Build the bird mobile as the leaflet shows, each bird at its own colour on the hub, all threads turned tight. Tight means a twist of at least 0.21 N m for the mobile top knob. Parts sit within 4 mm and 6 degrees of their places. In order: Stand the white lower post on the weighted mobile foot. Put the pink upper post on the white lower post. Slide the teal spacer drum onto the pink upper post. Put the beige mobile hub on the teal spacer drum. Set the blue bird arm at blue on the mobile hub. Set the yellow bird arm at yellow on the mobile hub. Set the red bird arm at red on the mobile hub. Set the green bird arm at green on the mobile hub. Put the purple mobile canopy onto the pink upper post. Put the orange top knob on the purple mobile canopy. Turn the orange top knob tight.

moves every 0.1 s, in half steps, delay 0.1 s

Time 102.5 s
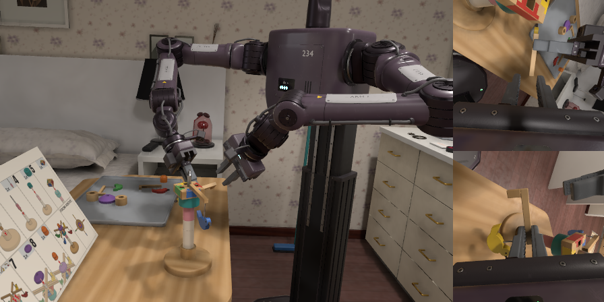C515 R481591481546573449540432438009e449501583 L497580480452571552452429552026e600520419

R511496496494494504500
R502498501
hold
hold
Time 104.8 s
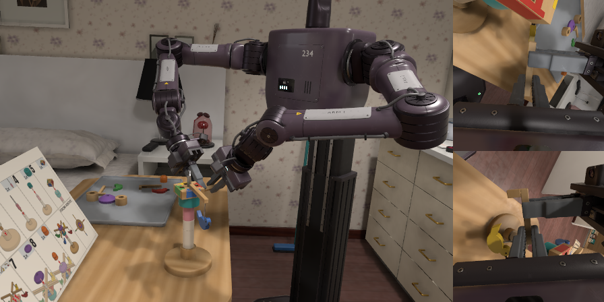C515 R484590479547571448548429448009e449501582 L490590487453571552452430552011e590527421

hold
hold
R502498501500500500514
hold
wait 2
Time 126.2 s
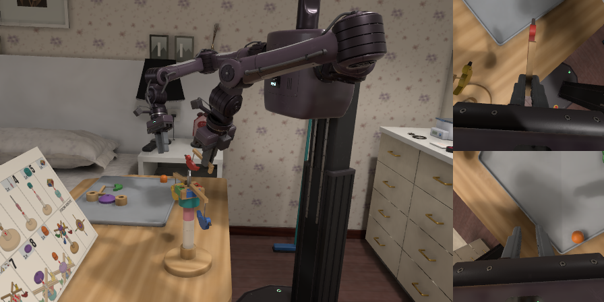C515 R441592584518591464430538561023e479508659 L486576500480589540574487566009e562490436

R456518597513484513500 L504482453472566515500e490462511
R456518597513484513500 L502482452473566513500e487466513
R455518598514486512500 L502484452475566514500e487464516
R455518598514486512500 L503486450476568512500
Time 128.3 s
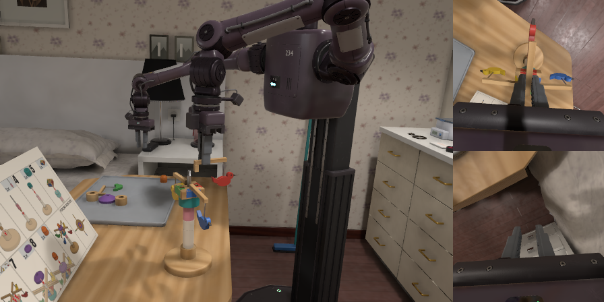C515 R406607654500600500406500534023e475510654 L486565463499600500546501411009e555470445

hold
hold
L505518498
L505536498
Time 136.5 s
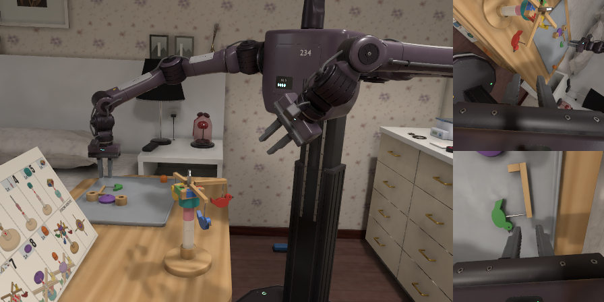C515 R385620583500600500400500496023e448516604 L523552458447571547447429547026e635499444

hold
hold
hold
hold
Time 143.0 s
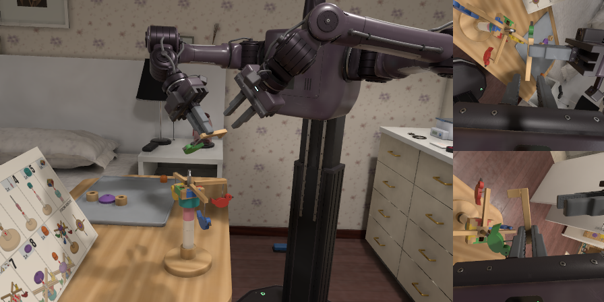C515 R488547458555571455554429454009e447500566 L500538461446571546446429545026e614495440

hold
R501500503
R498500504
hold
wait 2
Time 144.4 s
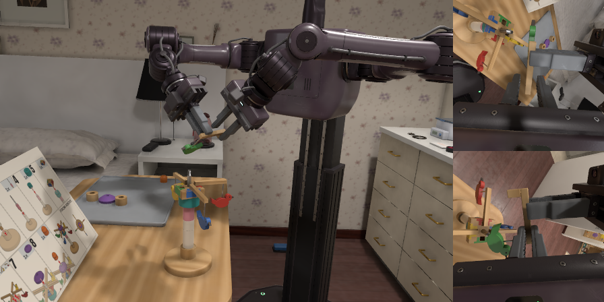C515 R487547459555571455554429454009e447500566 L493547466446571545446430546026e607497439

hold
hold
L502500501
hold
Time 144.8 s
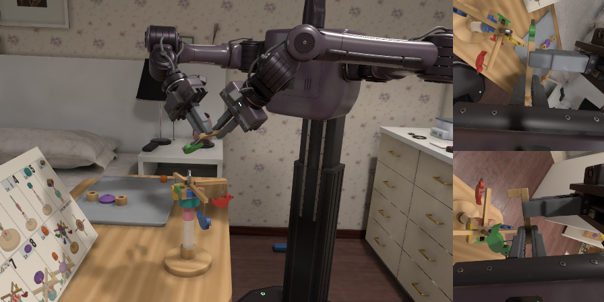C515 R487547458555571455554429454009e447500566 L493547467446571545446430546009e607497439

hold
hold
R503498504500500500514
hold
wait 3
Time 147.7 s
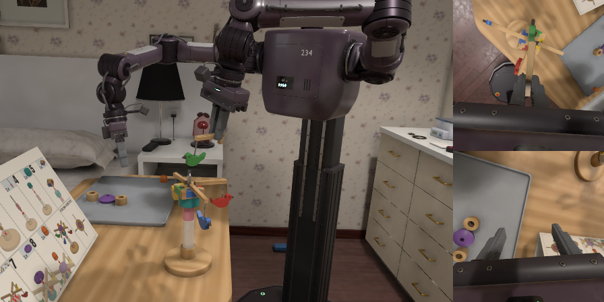C515 R422586514518597485527481406074e445497588 L492549461484598513432480571009e579475449

R434556561515520514500 L502498492486502484500e452462547
R435556559515520514500 L503498490484504483500e450466551
R437556558513520513500 L504498491485504486500e452472550
R445548551512516513500 L504496496491502491500e470484534
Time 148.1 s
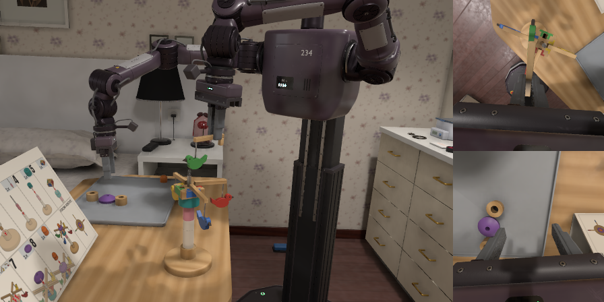C515 R407599527507600495513494401074e445501586 L491549459497600502432497574009e569466458

R458538544510514512500e500530482
R478518522
R496504507 L504500500
R503498499501500503500
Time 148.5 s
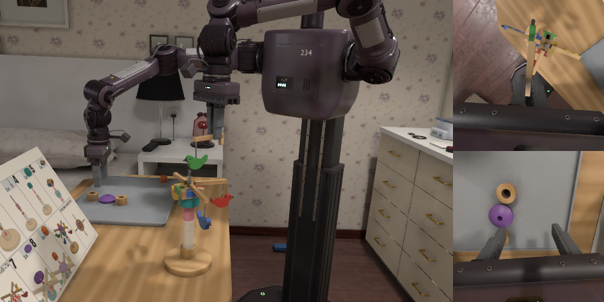C515 R398606534501600500505500400074e445506585 L491548458500600500433500574009e567464462

R504498502
hold
B501501499
B505506489
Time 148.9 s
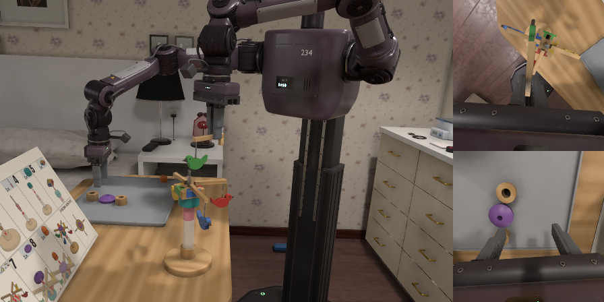C515 R398607534500600500505500400074e445506585 L491548458500600500433500574009e566464462

B514516473
B524527456
B531534444
B533535441
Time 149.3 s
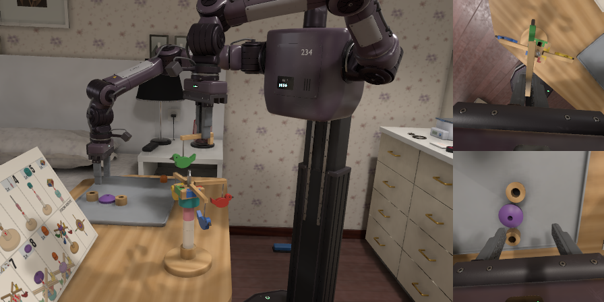C515 R398606541500600500495500400074e448506585 L483548457500600499441500580009e560464454

B530532447
B522525458
B513515474
hold
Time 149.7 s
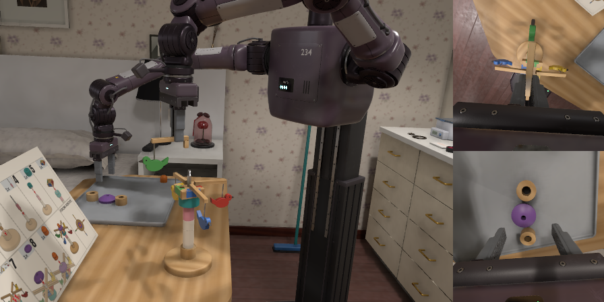C515 R398607548500600501481501402074e455506587 L470549452500600500452500588009e544464440

hold
hold
hold
hold
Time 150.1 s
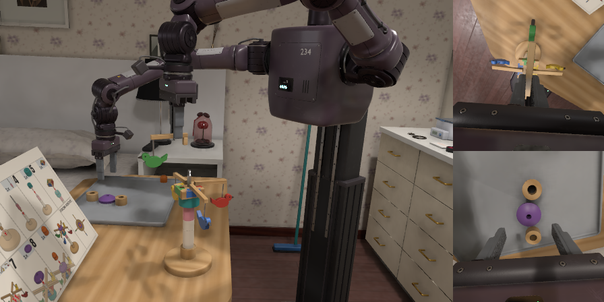C515 R398606551500600500480500402074e456506588 L470548455500600499453500589009e543464439

R503498495500500500500
hold
hold
hold
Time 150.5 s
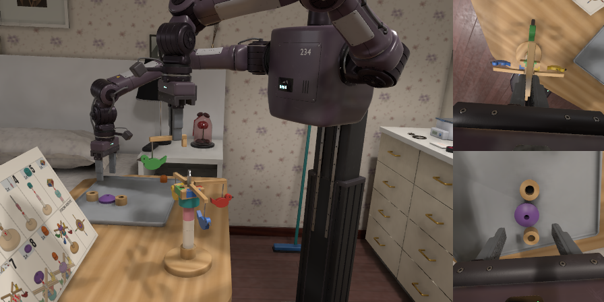C515 R398607550500600500480500402074e456506587 L469549453500600500453500588009e543464438

hold
hold
hold
hold
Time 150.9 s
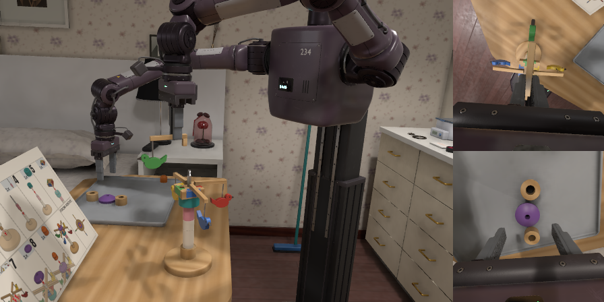C515 R398606550500600500480500402074e456506587 L469548454500600500453500588009e543464438

hold
hold
L502524501
L502552501
L500570500
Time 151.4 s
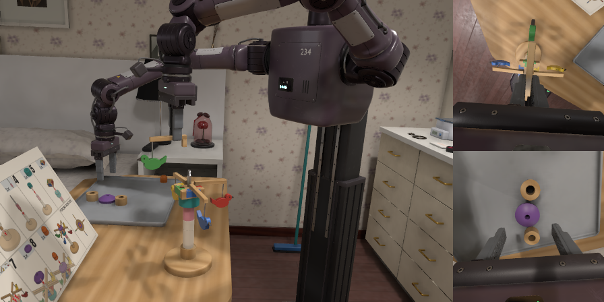C515 R398606550500600500480500402074e456506587 L469549454500600500453500588009e542465438

L497574501501502503500
L501568503
L504556502e483530503
L504542500
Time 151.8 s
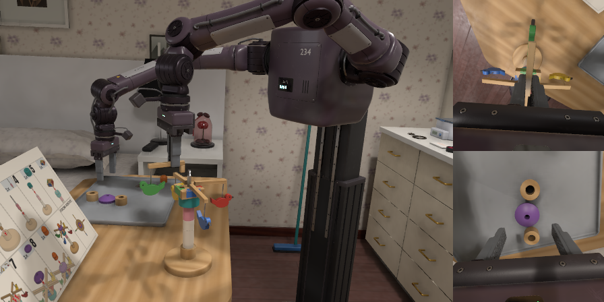C515 R398607550500600500480500402074e456506587 L468565454499600500454500589009e539474436

L504528502
L503514499
hold
hold
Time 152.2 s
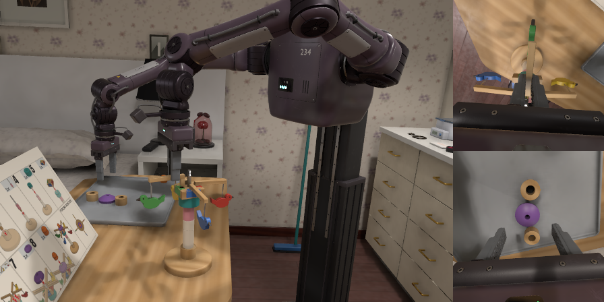C515 R398606550500600500480500402074e456506588 L468573454499600500454500589009e538477436

L504498500
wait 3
L505498498
hold
hold
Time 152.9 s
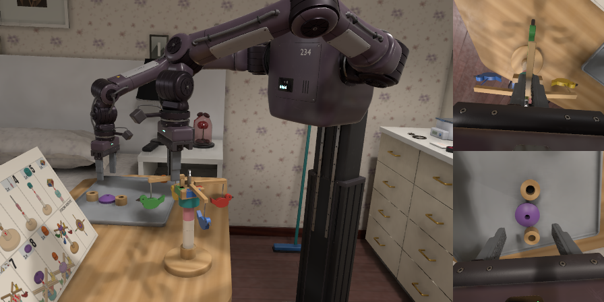C515 R398606550500600500480500402074e456506588 L468573454499600500454500589009e538477435

hold
L503500499
L502502501501500498500
L502506501
L503508499
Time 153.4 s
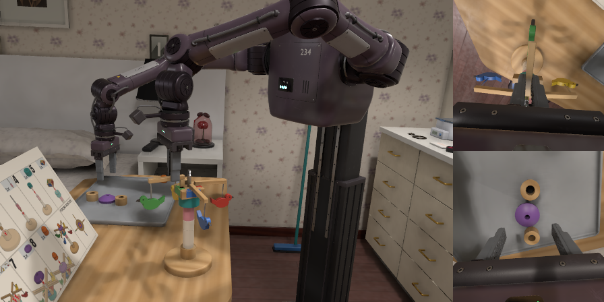C515 R398606550500600500480500402074e456506588 L468574454500600500454500589009e538477436

L503510499
L504510500
L504510500
L504510500e496522496
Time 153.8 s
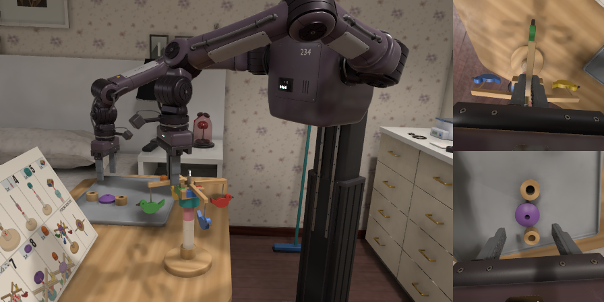C515 R398606550500600500480500402074e456506588 L468576454500600500454500589009e537479436

L503510499e492526498
L504510497
L504508500
hold
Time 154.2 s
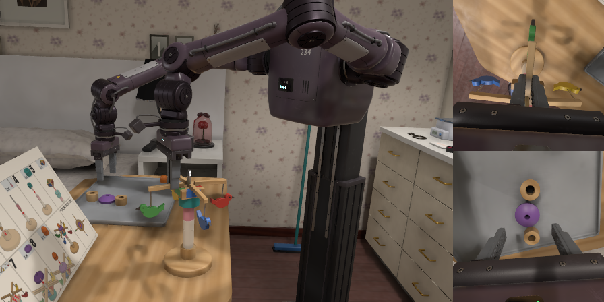C515 R398607550500600500480500402074e456506588 L468579454500600500454500589009e536482435

hold
L504502500500500500514
hold
hold
hold
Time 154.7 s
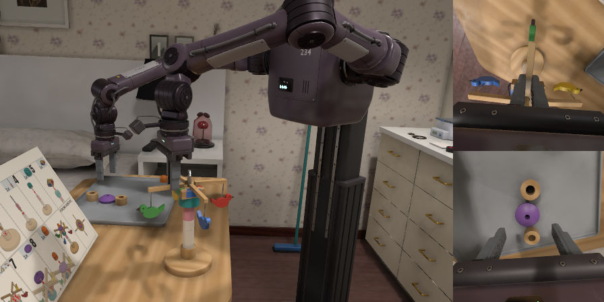C515 R398606550500600500480500402074e456506588 L468579454500600500454500589009e536482435

hold
hold
hold
hold
R504516502 L511472492500500500517
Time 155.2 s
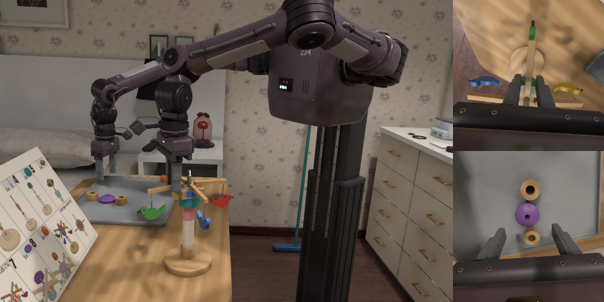C515 R398606550500600500480500402074e456506588 L468579454500600500454500589023e536483435

R501536503 L525450481500498500500
R502544505 L547450465500496500500
R503542504500502500500 L565460450500496500500e557472453
R504536502 L577466440500494500500e565474450
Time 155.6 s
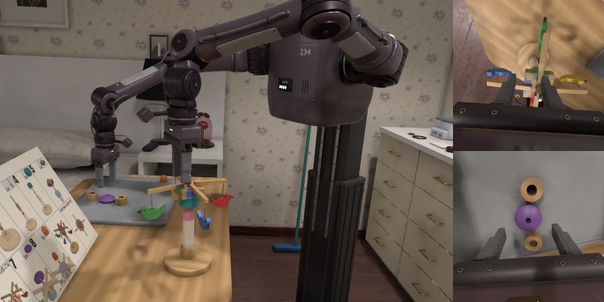C515 R398615551500600500479500402074e455509585 L475570449500600500453500588040e542478430

R503526499 L578472438500494500500e569480452
R504514502 L577476440500494500500e568486458
L578478443501494498500e571490462
L579480441501494498500e573494465
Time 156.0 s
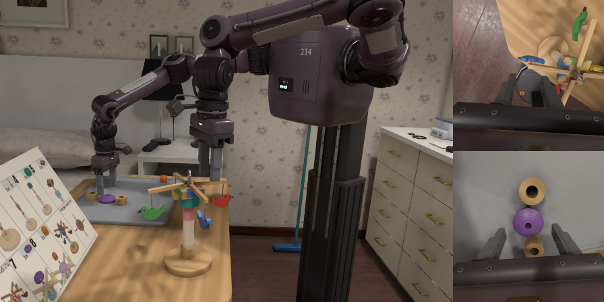C515 R398620551500600500479500402074e455513582 L492565435499600500449500586040e559473419

L578480438500494500500e575496471
L578482438500494500500
L577482440498494499500
L573484445
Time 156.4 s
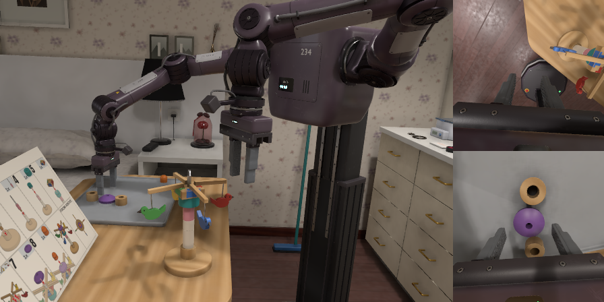C515 R398620551500600500479500402074e455513582 L508561422499600500445499583040e578472411

L565486452501496498500
L554490460501494498500e545504496
L539492471e530500499
L522496484
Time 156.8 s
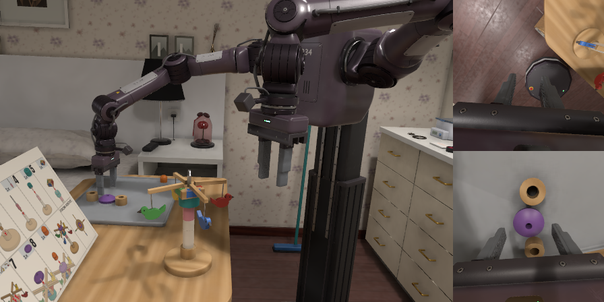C515 R398620551500600500479500402074e455513582 L520558413500600500442499582040e593473409

hold
L502500501
hold
hold
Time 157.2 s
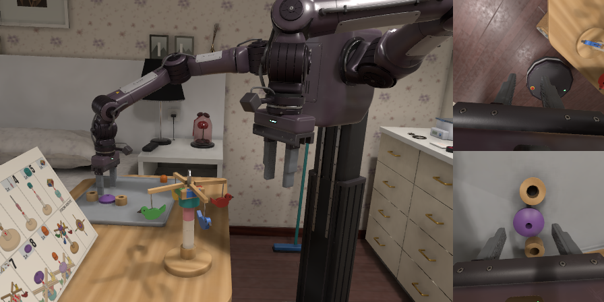C515 R398620551500600500479500402074e455513582 L523558411500600500442500581040e595474409

hold
R504496500
R505496498
hold
hold
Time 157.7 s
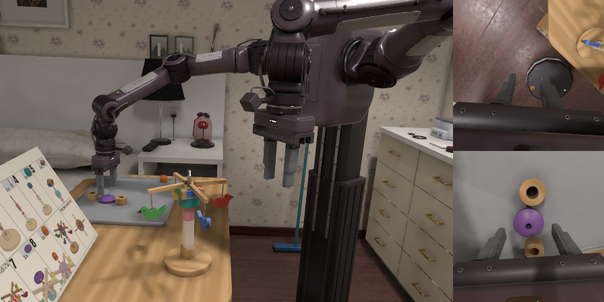C515 R398620551500600500479500402074e455513582 L523558411500600500442500581040e595474409

hold
R502506501500486500500
R502516501500474500500
R502524501502476501500
R502528501502484501500
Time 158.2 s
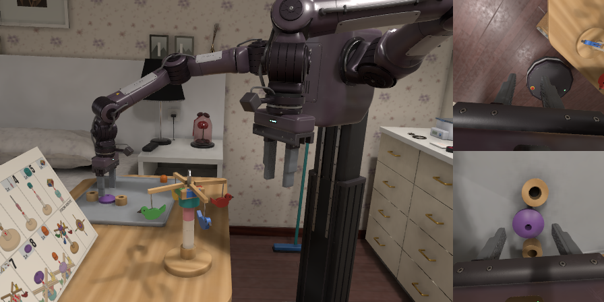C515 R398621551500600500486500401074e455514581 L523558411500600500442500581040e595474409

R504528500500492500500
R504524502499496502460
R502514501499498502460
R504504502500500500460
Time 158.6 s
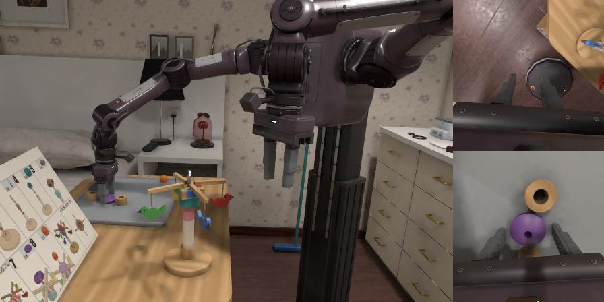C515 R398627551500600501496501400074e456517578 L523558411500600500442500581040e595474409

hold
hold
R503498499500500500460
R503498499500500500490
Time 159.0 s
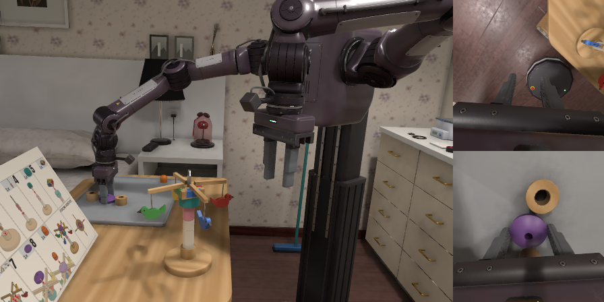C515 R398629551500600500497500400059e456518577 L523558411500600500442500581040e595474409

R504498502500500500490
R504498502500500500490
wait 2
R506466496500496500500
R511432492500490500500
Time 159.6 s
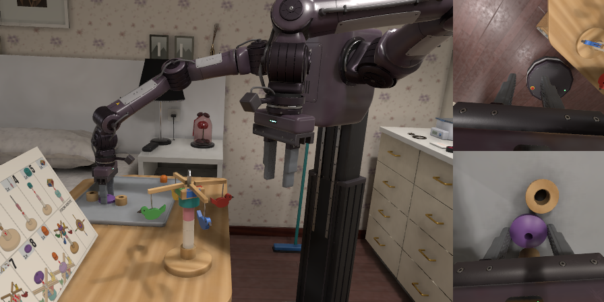C515 R398629551500600500497500400059e456518577 L523558411500600500442500581040e595474409

R521414477500486500500
R532412463500482500500
R541416449500478500500
R548422441501478498500
